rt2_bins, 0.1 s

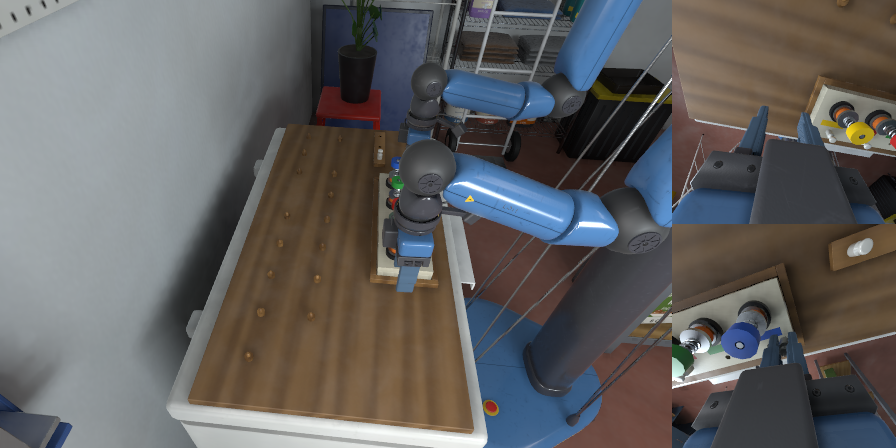R 415 -142 84, 0 -1 -100, -11 -99 1, 13. L 452 234 123, 0 0 -100, 5 -100 0, 44. Base. Camera 541 684 654, 5 -72 -69, -100 -10 2

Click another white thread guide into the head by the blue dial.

0 126 132 128 128 128 128 255 128 128 128 128 128 128 136 128 128 128
